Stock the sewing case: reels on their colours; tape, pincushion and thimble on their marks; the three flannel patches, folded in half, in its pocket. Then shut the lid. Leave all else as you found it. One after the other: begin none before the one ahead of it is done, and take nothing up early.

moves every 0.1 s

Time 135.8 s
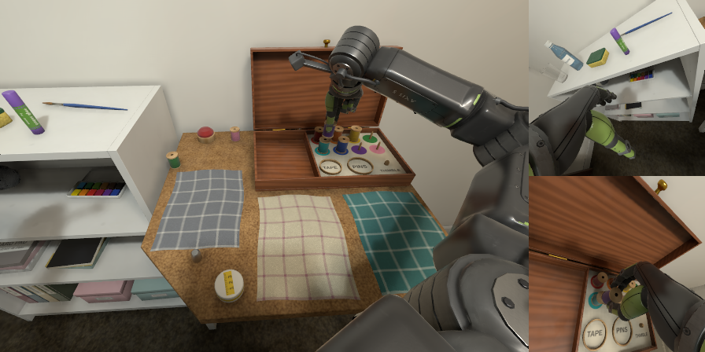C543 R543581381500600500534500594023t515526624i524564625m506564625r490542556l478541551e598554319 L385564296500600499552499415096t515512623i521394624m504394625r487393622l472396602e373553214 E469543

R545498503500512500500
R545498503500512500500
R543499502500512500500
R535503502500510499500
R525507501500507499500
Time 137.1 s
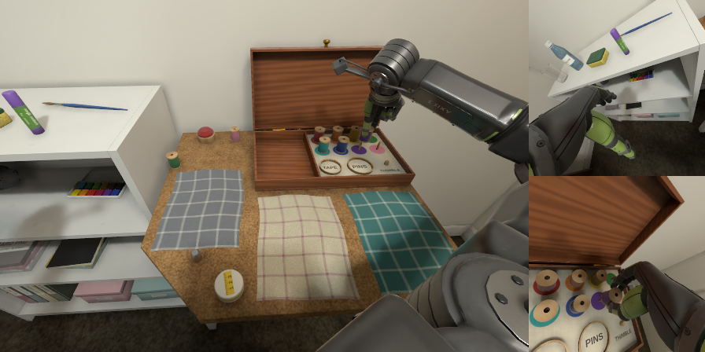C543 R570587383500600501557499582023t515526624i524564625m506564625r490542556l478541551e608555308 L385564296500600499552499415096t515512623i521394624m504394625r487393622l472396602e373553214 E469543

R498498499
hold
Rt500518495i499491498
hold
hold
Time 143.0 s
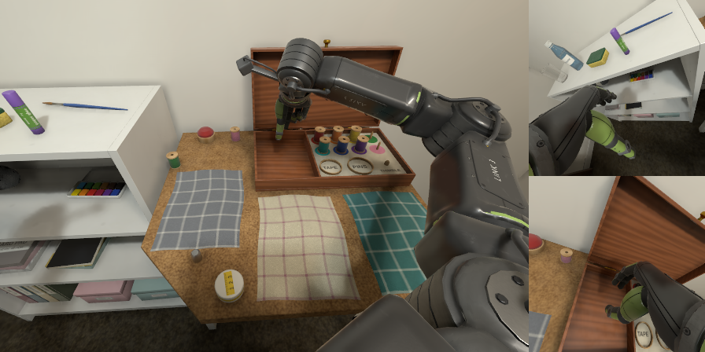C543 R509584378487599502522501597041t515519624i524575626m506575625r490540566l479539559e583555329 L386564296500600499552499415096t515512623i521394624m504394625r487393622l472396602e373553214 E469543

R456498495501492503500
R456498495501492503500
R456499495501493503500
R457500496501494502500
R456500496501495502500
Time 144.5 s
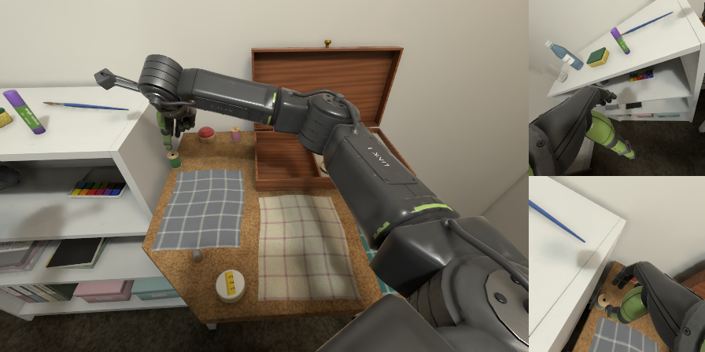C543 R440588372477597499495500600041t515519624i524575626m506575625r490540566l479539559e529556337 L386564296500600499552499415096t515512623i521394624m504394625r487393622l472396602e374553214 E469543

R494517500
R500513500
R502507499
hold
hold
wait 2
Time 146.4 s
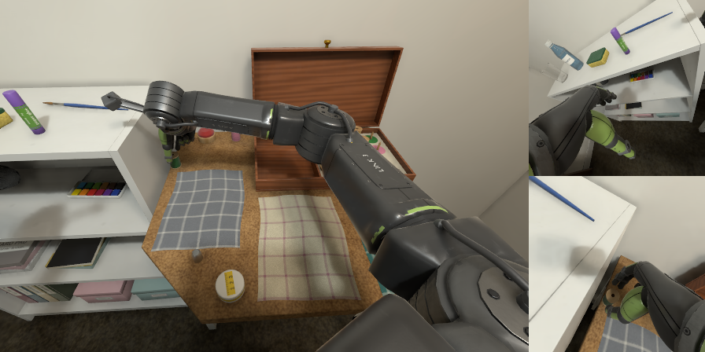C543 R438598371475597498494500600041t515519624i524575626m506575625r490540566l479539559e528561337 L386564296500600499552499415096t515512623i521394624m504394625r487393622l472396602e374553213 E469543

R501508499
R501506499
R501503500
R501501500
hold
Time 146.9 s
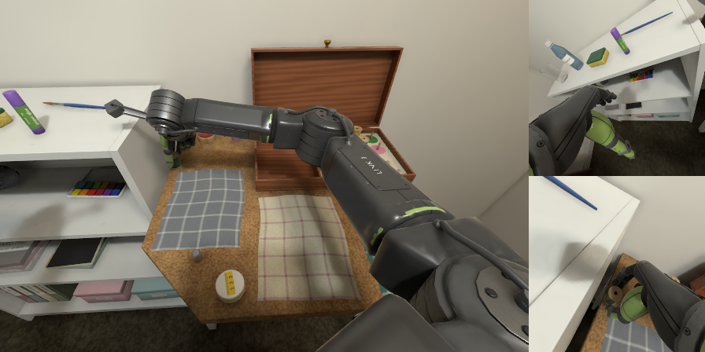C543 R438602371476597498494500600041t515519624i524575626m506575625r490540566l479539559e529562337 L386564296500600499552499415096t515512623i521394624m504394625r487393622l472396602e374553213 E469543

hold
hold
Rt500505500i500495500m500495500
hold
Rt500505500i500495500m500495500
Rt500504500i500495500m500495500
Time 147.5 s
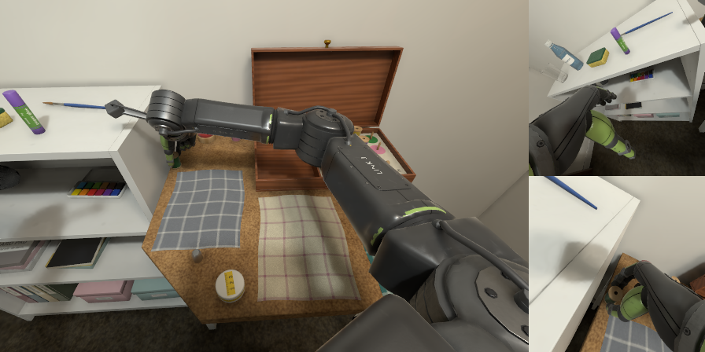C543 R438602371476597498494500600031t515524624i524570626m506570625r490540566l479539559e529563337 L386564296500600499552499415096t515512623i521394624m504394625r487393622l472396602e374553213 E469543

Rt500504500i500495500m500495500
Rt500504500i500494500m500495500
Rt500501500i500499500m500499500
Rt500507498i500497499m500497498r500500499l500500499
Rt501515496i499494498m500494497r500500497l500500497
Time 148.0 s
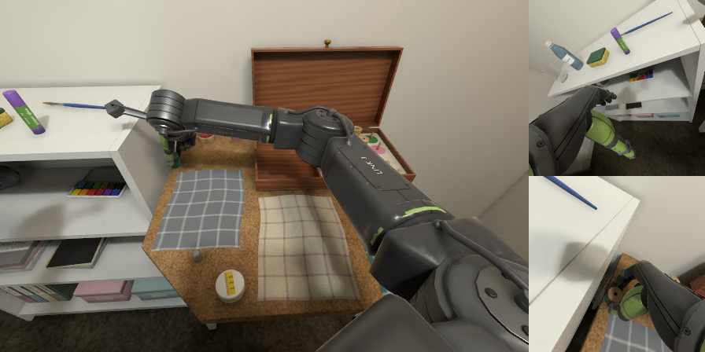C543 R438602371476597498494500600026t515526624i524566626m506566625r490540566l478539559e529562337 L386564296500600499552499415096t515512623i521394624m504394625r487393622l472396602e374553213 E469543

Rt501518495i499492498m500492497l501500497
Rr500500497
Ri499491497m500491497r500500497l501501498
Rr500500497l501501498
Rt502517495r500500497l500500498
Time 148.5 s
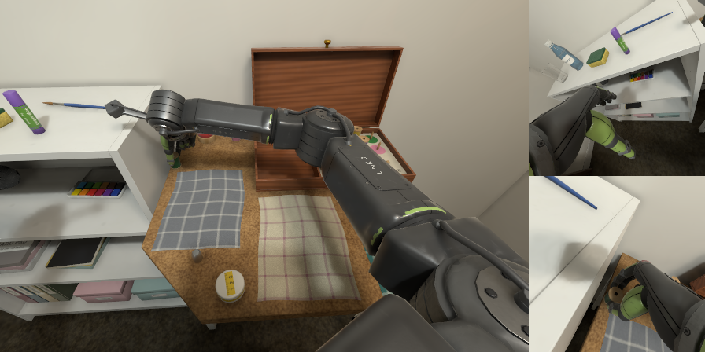C543 R438602371476597498494500600024t515527624i524565625m507566625r490540561l479540555e529563337 L386564296500600499552499415096t515512623i521394624m504394625r487393622l472396602e374553213 E469543

Rr500500497l500500498
R501495499
R501488499r500501497l500501498
R501479500
R501471500
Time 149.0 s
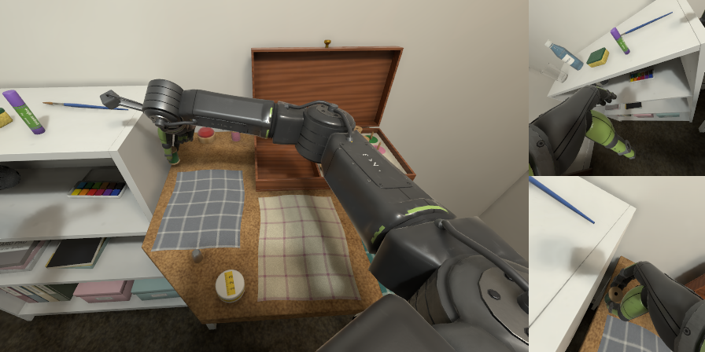C543 R438596371475597498494500600024t515527624i524565625m507566625r491541557l479541552e528560337 L386564296500600499552499415096t515512623i521394624m504394625r487393622l472396602e374553213 E469543

R504466499r499501499l500501499
R508464499501501500500
R519471501501503500500
R534484502500504500500t503517495r500502499
R543494503499505500500
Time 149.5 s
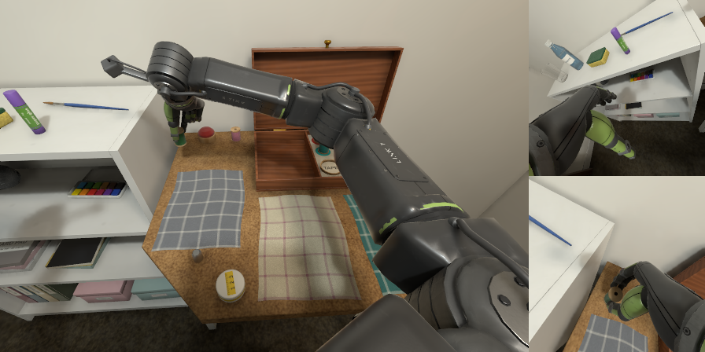C543 R446582372476597500498499600024t515527624i524565625m507566625r490542556l478542551e534553338 L386564296501600500552499415096t515512623i521394624m504394625r487393622l472396602e374553214 E469543

R546498504500506500500
R547499504500507500500t501514496i498493498m499493497
R546499503500507500500t501513497m499494498
R546499503500506500500t501515496m499493497
R546498503499506499500t501516496i499492498m500493498
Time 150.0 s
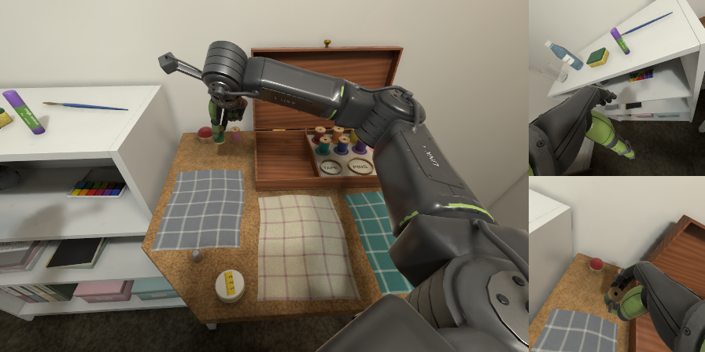C543 R471582374475597503510499599024t516527624i523566625m506566625r490543556l478542551e556554338 L386564296501600499552499415096t515512623i521394624m504394625r487393622l472396602e374553213 E469543

R545498503499506500500
R545498504500506500500
R546498504500506499500
R546498506500507499500
R545499507500507500500
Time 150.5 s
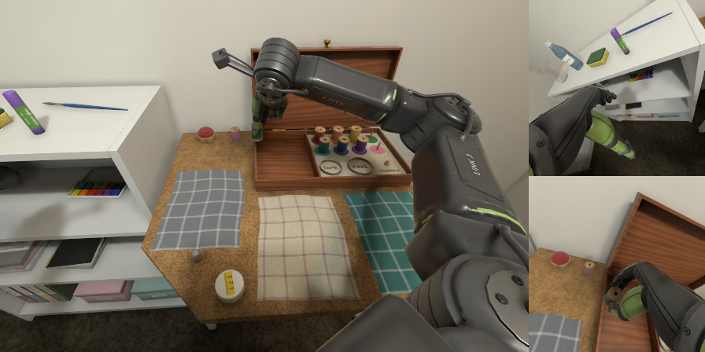C543 R498581378476597506523499597024t516527624i524566625m506566625r490543556l478542551e575555333 L386564296500600499552499415096t515512623i521394624m504394625r487393622l472396602e373553213 E469543

R544499508500507500500
R544499509500507500500
R544499509500507500500
R545499509500508500500
R544498509500508500500
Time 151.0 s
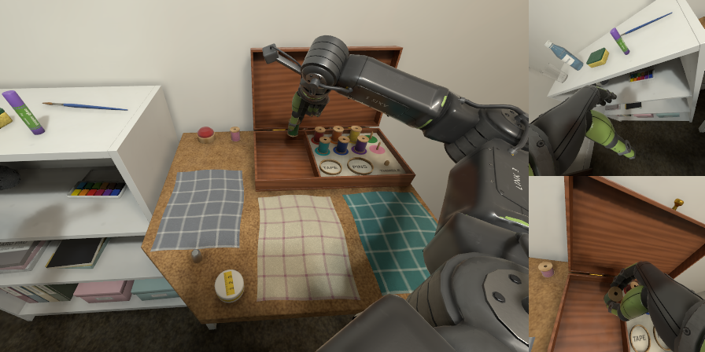C543 R522582383477597509537500593024t516527624i524566625m506566625r490543556l478542551e591556325 L386564296500600499552499415096t515512623i521394624m504394625r487393622l472396602e373553214 E469543

R544498509500507499500
R544499509500507499500
R544499509500508500500
R544499509500508500500t500515496
R544498509500507500500
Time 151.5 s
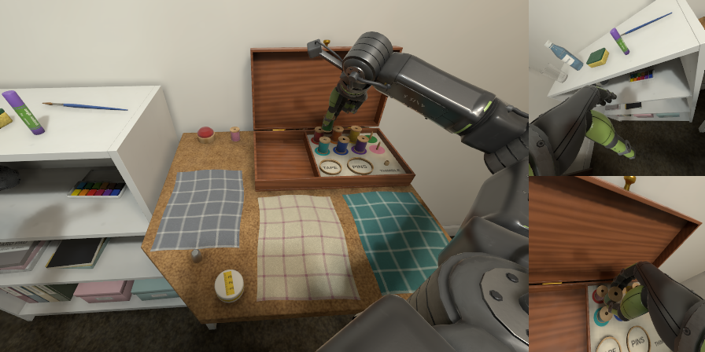C543 R547582389479597512549500587024t515527624i524566625m506566625r490543556l478542551e602556315 L385564296500600499552499415096t515512623i521394624m504394625r487393622l472396602e373553214 E469543

R544498509500507500500
R544498509501508500500
R544499509501508500500
R543499509500508500500
R544498508500507499500
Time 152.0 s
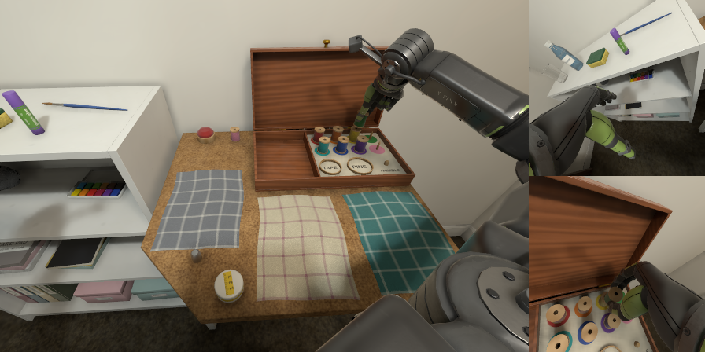C543 R571581395480597515561500579024t515527624i524566625m506566625r490543556l478542551e609555308 L385564296500600499552499415096t515512623i521394624m504394625r487393622l472396602e373553214 E469543

R539501507500506499500
R530506506500505500500
R518510504501504500500
R507512501
R501509500
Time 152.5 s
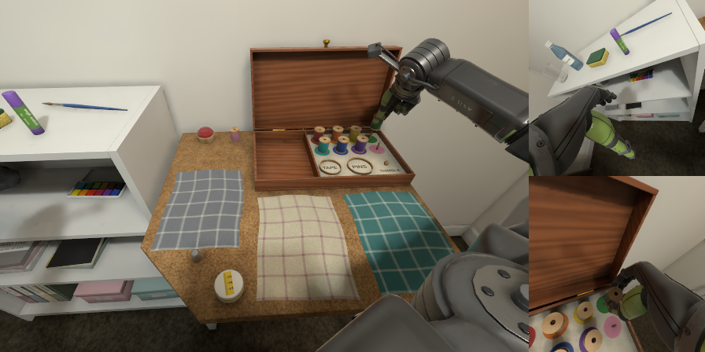C543 R583587397482597517567500575024t515527624i524566625m506566625r490543556l478542551e611555304 L385564296500600499552499415096t515512623i521394624m504394625r487393622l472396602e373553214 E469543

R499503499
hold
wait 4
R498498499
R497498499
hold
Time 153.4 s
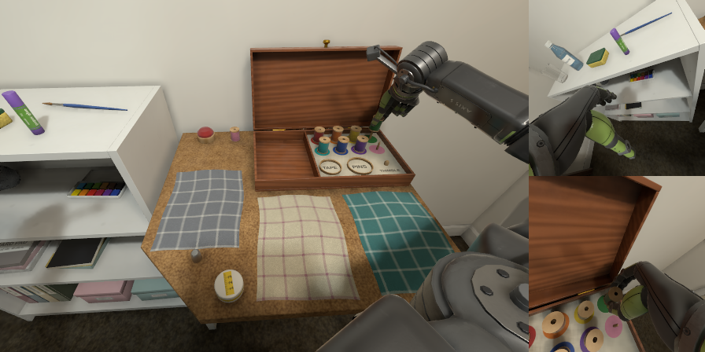C543 R582587397482597517567499575024t515527624i524566625m506566625r490543556l478542551e611555304 L385564296500600499552499415096t515512623i521394624m504394625r487393622l472396602e373553214 E469543

hold
hold
R500500499
R499502499499500500500
R499504499
R499505499
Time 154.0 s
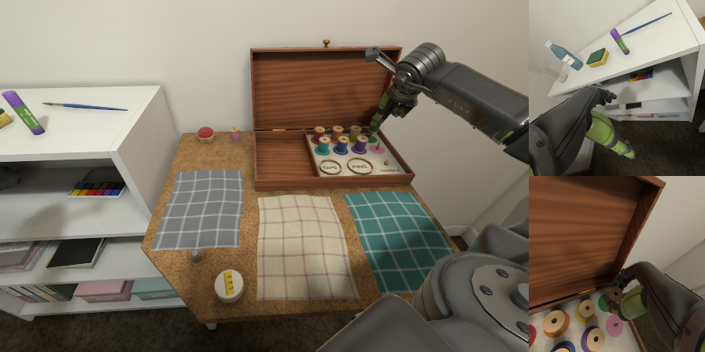C543 R582588397482597516567500575024t515527624i524566625m506566625r490543556l478542551e611555304 L385564296500600499552499415096t515512623i521394624m504394625r487393622l472396602e373553214 E469543

R500504499
R500504499
R499504499
R499504499
R500504499
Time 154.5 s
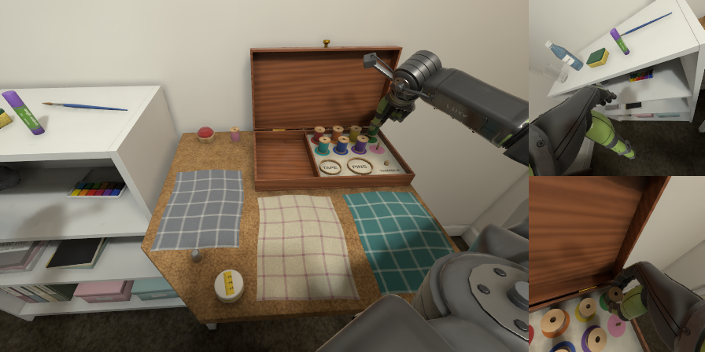C543 R582592397482597516566500575024t515527624i524566625m506566625r490543556l478542551e611556303 L385564296500600499552499415096t515512623i521394624m504394625r487393622l472396602e373553214 E469543

R500504499
R499504499
R499504499
R500504499
R500505499
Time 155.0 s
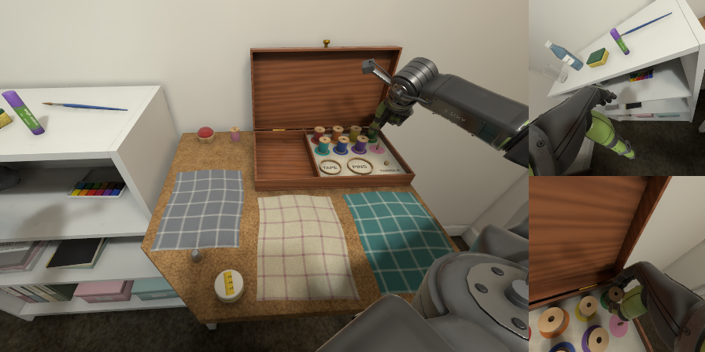C543 R582594397482597516567500575024t515527624i524566625m506566625r490543556l478542551e612556303 L385564296500600499552499415096t515512623i521394624m504394625r487393622l472396602e373553214 E469543

R499505499
hold
Rt502516496m500491497
Rt502517495
hold
Rt502515496m499492497
Rt501507499i500497500m500496499
Rt500499500i500501500m500501500
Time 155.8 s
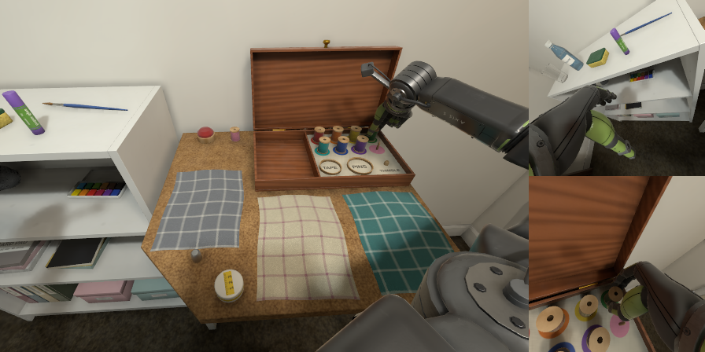C543 R582596397482597516567500575024t516527624i524566625m506566625r490543556l478542551e612556303 L385564296500600499552499415096t515512623i521394624m504394625r487393622l472396602e373553214 E469543

Rt500497500i500503500m500503500
Rm500503500
R500500500
Ri500501500m500501500r500499502l500499501
Rr500498504l501498503
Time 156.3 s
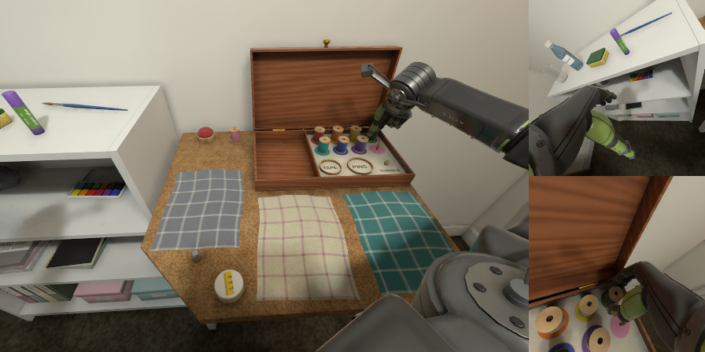C543 R582597397482597516567500575031t516524624i524569625m506569625r490543556l478542551e612556303 L385564296500600499552499415096t515512623i521394624m504394625r487393622l472396602e373553214 E469543

R499498499
Rr500499504l501499505
Rr500500504
Rt500498500i500503500m500503500r500500504l500499504
R500493499t500495500i500505500m500505500r500500502l500500502
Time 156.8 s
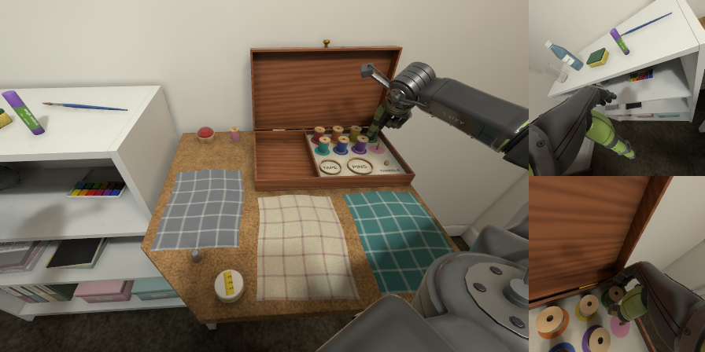C543 R582597397482597516567500575031t516524624i524569625m506570625r490541562l479540557e612556303 L385564296500600499552499415096t515512623i521394624m504394625r487393622l472396602e373553214 E469543

R500487499i500505500r500500502l500500502
R498479498500499500500
R496473497
R486476492499496498500r500499501
R473485485497492496500
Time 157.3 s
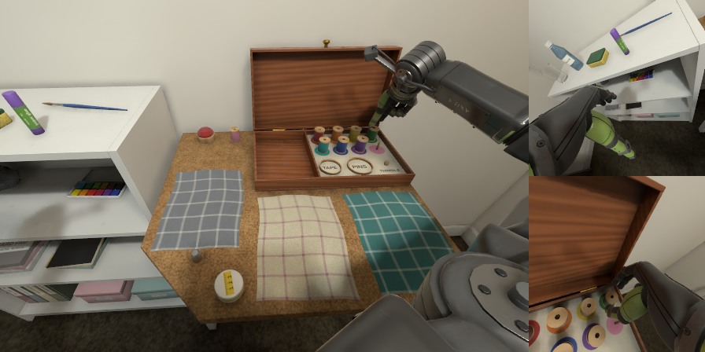C543 R580586396482597515564500577041t515519624i524575625m506575625r490541565l479539559e611555304 L385564296500600499552499415096t515512623i521394624m504394625r487393622l472396602e373553214 E469543

R463492481496489494500r500499501
R460495479496488494500
R459496479496488494500
R459496481497489494500
R456497486497489494500
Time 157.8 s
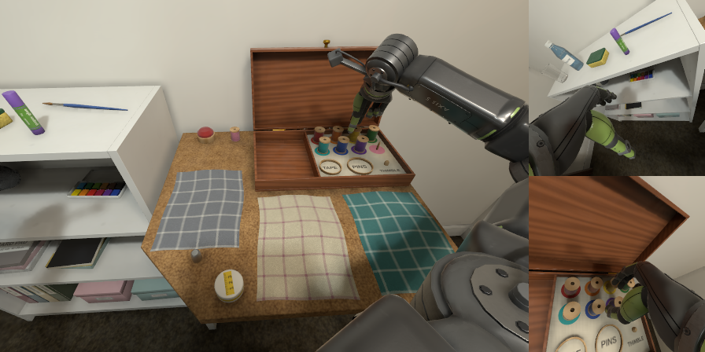C543 R559584385491599505547499588041t515519624i524575625m506575625r490540566l479539559e607556310 L385564296500600499552499415096t515512623i521394624m504394625r487393622l472396602e373553214 E469543

R455499492498490494500e479499524 Le501500500
R454499496499490494500e475498525
R453499498499490494500e472498526 Le501500500
R454499497498491494500
R454498497499491494500
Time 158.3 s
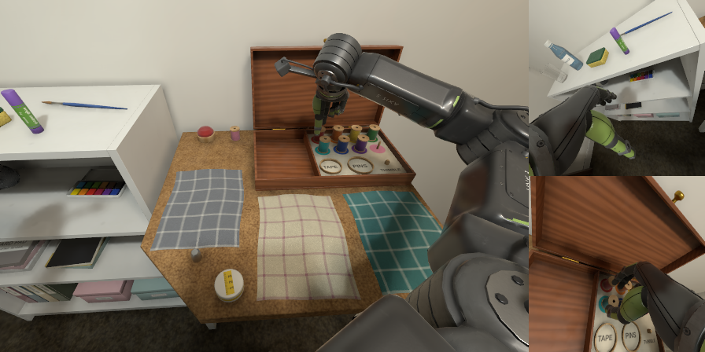C543 R537583382502600502530498595041t515519624i524575625m506575625r490540566l479539559e593555323 L386563296500600499552499415096t515512623i521394624m504394625r487393622l472396602e373553214 E469543

R454498497499490494500
R454499497499490494500
R454499498499491495500
R454499497499491495500
R455499497499491494500
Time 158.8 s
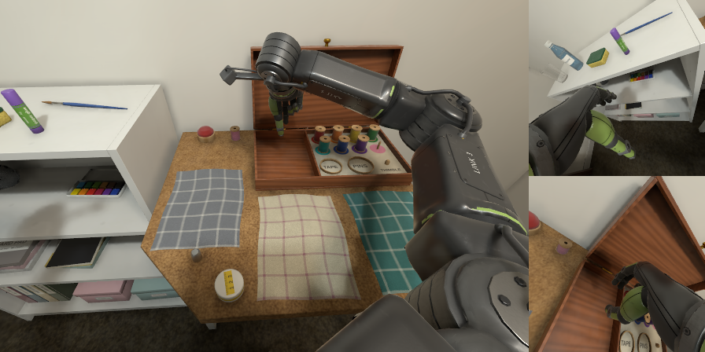C543 R512583381512599501513498599041t515519624i524575625m506575625r490540566l479539559e572554334 L386563296500600499552499415096t515512623i521394624m504394625r487393622l472396602e374553214 E469543

R454499497499490494500
R454499497499490494500
R454499497499491494500
R458500500500492495500
R463500505500492496500
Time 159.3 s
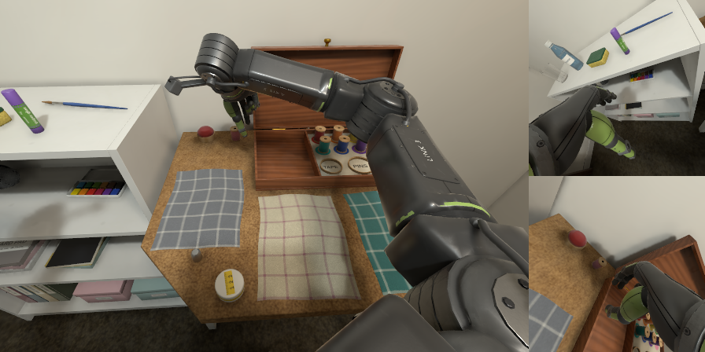C543 R485583380525597502493499600041t515519624i524575625m506575625r490540566l479539559e549551339 L386563296500600499552499415096t515512623i521394624m504394625r487393622l472396602e374553213 E469543

R476501518500494497500
R489502533
R497503543
R500504544
R501509535
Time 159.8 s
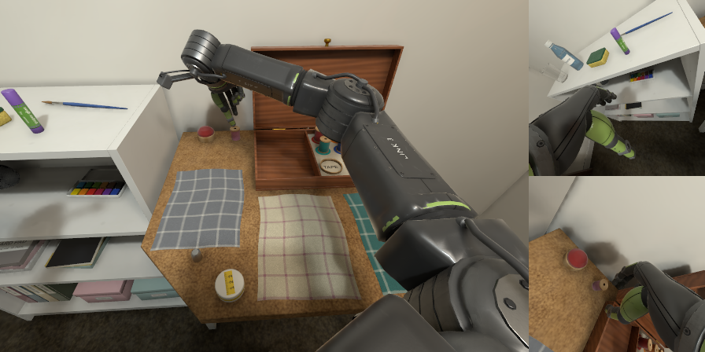C543 R477585398528596503488500599041t515519624i524575625m506575625r490540566l479539559e536550338 L386563296500600499552499415096t515512623i521394624m504394625r487393622l472396602e374553213 E469543

R501516523
R501518512
R502516504
R502510500
hold
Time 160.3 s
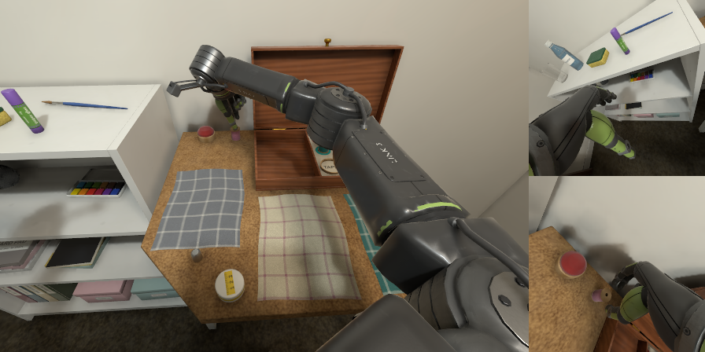C543 R477593404528596504488500599041t515519624i524575625m506575625r490540566l479539559e533553338 L386563296500600499552499415096t515512623i521394624m504394625r487393622l472396602e374553213 E469543

R501500499
hold
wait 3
R503500500
hold
hold
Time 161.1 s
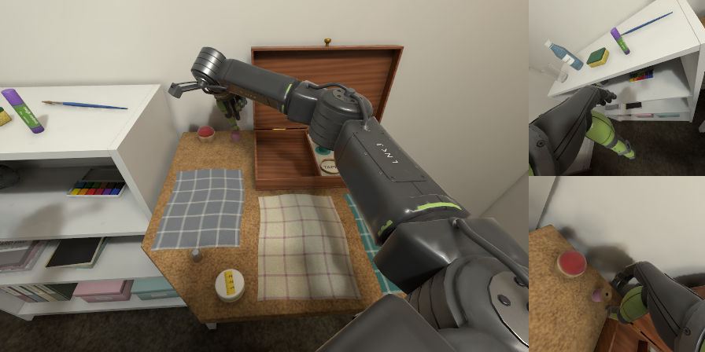C543 R478594404528596504488500599041t515519624i524575625m506575625r490540566l479539559e534554338 L386563296500600499552499415096t515512623i521394624m504394625r487393622l472396602e374553213 E469543

hold
R500500499
R499502499
R499504499
R499506499499501500500
R499508500
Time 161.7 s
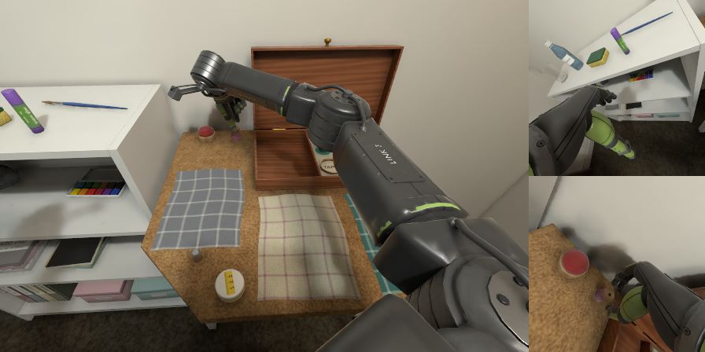C543 R477596404528596503489500599041t515519624i524575625m506575625r490540566l479539559e533554338 L386563296500600499552499415096t515512623i521394624m504394625r487393622l472396602e374553213 E469543

R499509500
R500508499
R501507499
R501505499
R501503499
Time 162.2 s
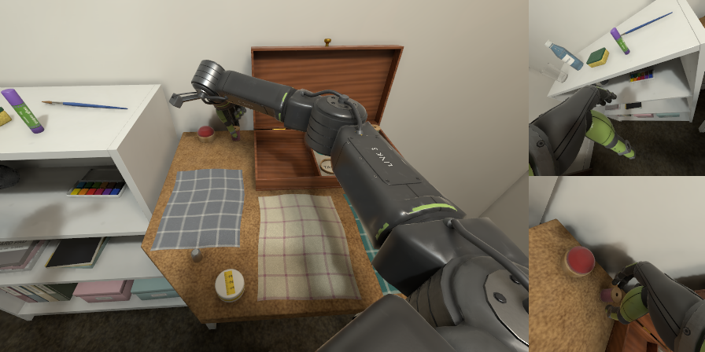C543 R477601404528596502489501599041t515519624i524575625m506575625r490540566l479539559e533557338 L386563296500600499552499415096t515512623i521394624m504394625r487393622l472396602e374553213 E469543

R501501500
hold
hold
hold
Rt500505500i500495500m500495500
hold
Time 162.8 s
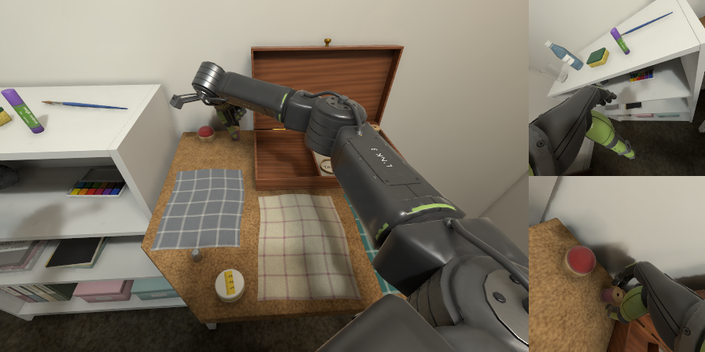C543 R477601404528596502489501599039t515520624i524574625m506574625r490540566l479539559e533557338 L386563296500600499552499415096t515512623i521394624m504394625r487393622l472396602e374553213 E469543

Ri500495500m500495500
Rt499503500i500495500m500495500
Rt499503500i500495500m500495500
Rt500503500i500495500m500495500
R501499499t500499500i500495500m500499500
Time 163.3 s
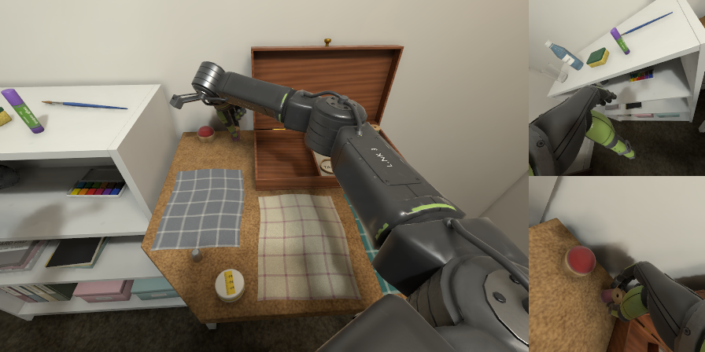C543 R477601404528596502489501599027t515525624i524566626m506566626r490540566l479539559e533557338 L386563296500600499552499415096t515512623i521394624m504394625r487393622l472396602e374553213 E469543

Rt500502499i500498499m500498499
Rt501510498i499497499m500496498r500500498l500500499
Rt502517496i499495498m500493497r500500497l501500497
Rt501513497i499495499m500495498
Rm500494498r500500497l501501497
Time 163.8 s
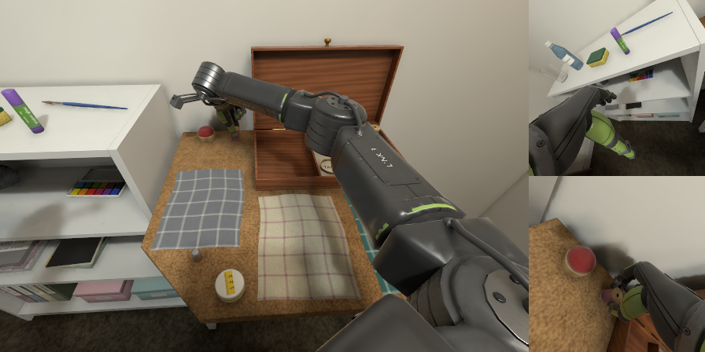C543 R477601404528596502489501599024t515526624i524565625m507565625r490540563l479539557e533557338 L386563296500600499552499415096t515512623i521394624m504394625r487393622l472396602e374553213 E469543

Rr500500497
Ri499494498l500500498
Rr500500497l500500498
R501495499t501512497i499493498m499493497l500500498
R501489499t501513497r500501497l500501498
R501479499l500501498
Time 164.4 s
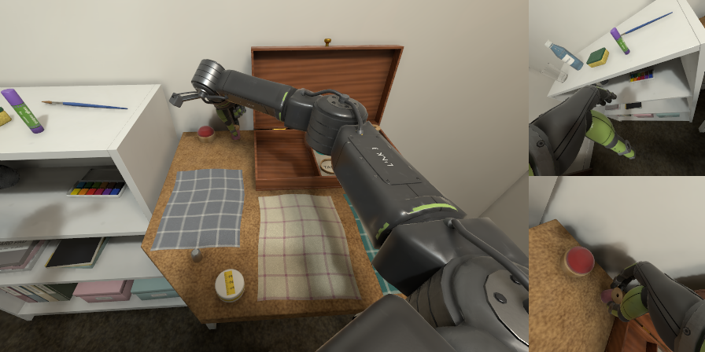C543 R477599404528596503489500599024t515526624i524565625m506565625r490540559l479540553e533556338 L386563296500600499552499415096t515512623i521394624m504394625r487393622l472396602e374553213 E469543

R500471499m500493498
R500465496r499501499l500501499
R502463492
R503471481t501514497r500501499l500501499
R503484466r500501499e518499502
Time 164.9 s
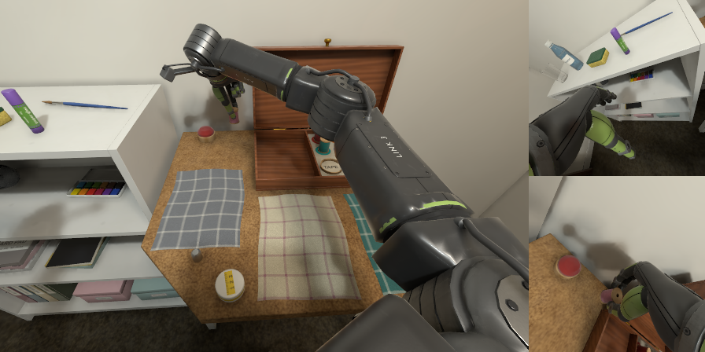C543 R477584402527596503489500599024t515526624i524565625m506565625r490541557l478542551e534548338 L386563296500600499552499415096t515512623i521394624m504394625r487393622l472396602e374553213 E469543

R504494457t501515496i499493498
R505497455500500501500t501517496i499492498m500492497r500501499
R513498463500502500500
R526499477500505500500
R537499490499507500500e530496499
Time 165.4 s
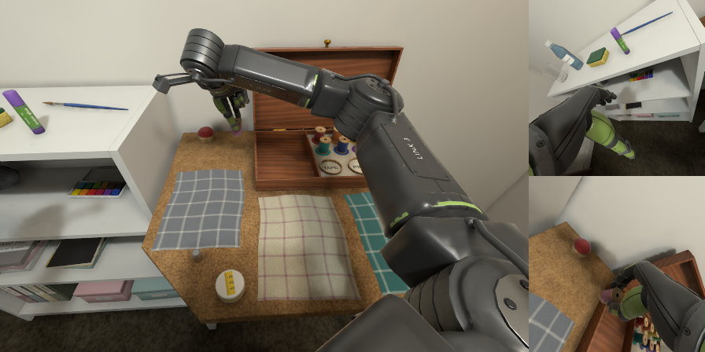C543 R481581381527596503491499600023t515526624i524564625m507565625r490543556l478542551e547550339 L386564296500600499552499415096t515512623i521394624m504394625r487393622l472396602e374553213 E469543

R545500498499509500500e534493497
R547500501499510500500
R547500502499510500500
R547499502500510500500e532499493
R547499502500510500500e534494490
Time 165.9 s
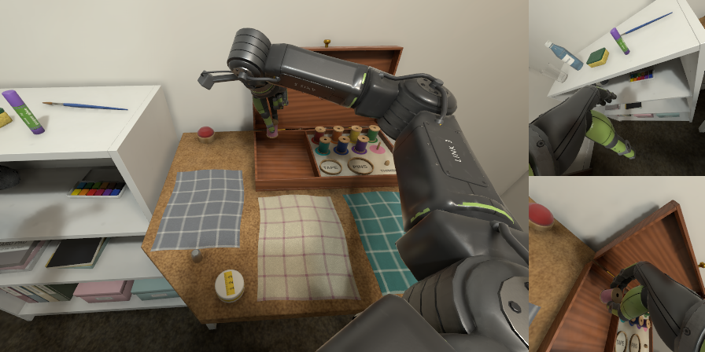C543 R508581381527596498510500600023t515527624i524564625m507565625r490543556l478542551e566548336 L386564296500600499552499415096t515512623i521394624m504394625r487393622l472396602e374553213 E469543

R547499501500510500500
R546499501500510500500
R546499502500510499500
R546499502499510499500
R546499501499510500500
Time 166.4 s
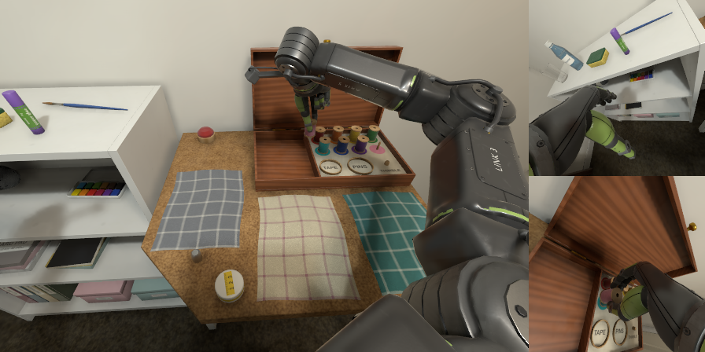C543 R533582382526596492529500596023t515527624i524564625m507565625r490543556l478542551e582549330 L386564296500600499552499415096t515512623i521394624m504394625r487393622l472396602e373553213 E469543

R546499501500510500500
R546499501500510500500
R546499501500510500500
R546499502500510499500
R546499502500510499500
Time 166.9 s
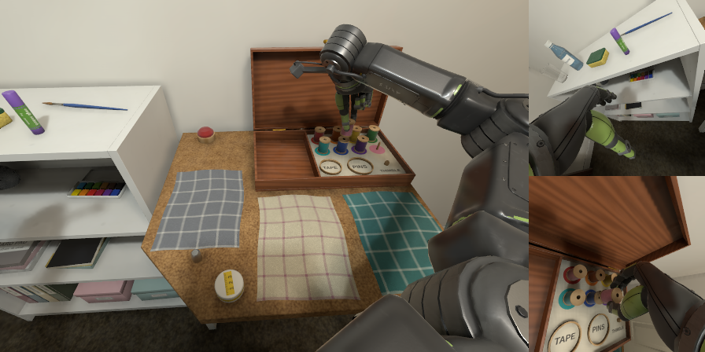C543 R556582383524596487545501589023t515527624i524564625m507565625r490543556l478542551e595551321 L386564296500600499552499415096t515512623i521394624m504394625r487393622l472396602e373553213 E469543

R546499501500510500500
R546498501501510500500
R541501501501509500500
R531506500500507500500
R520510500500504499500
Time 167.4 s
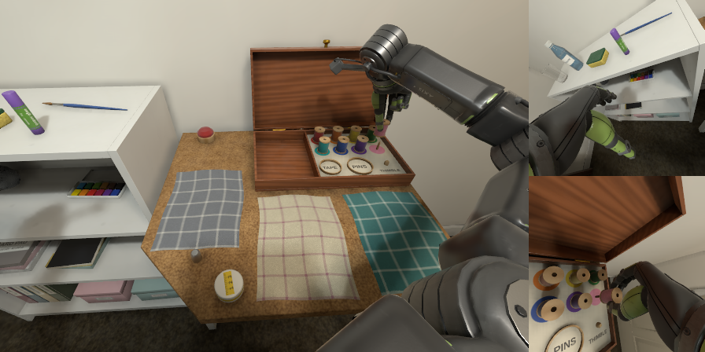C543 R581583385521596483561501579023t515527624i524564625m507565625r490543556l478542551e603553314 L385564296500600499552499415096t515512623i521394624m504394625r487393622l472396602e373553213 E469543

R509512500500502499500
R501510499
R499504499
hold
hold
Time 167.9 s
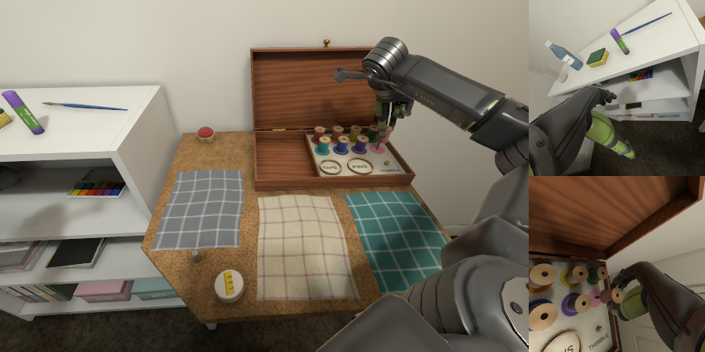C543 R583588385521596483562500578023t515527624i524564625m507565625r490543556l478542551e604554313 L385564296500600499552499415096t515512623i521394624m504394625r487393622l472396602e373553213 E469543

hold
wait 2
R498498499
hold
R498498499
hold
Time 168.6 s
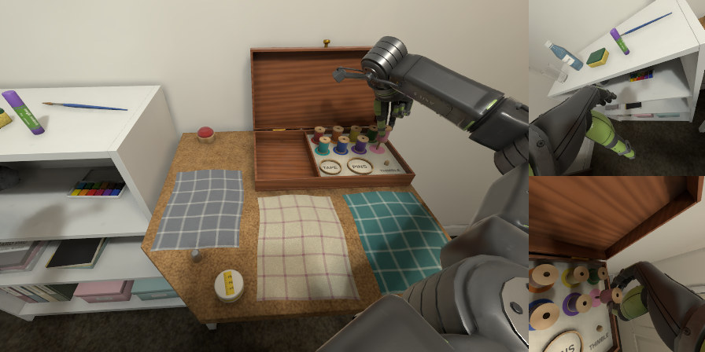C543 R583587385521596483562500578023t515527624i524564625m507565625r490543556l478542551e604554313 L385564296500600499552499415096t515512623i521394624m504394625r487393622l472396602e373553213 E469543

hold
hold
R500501498
R499503498
R499504498
R500504499
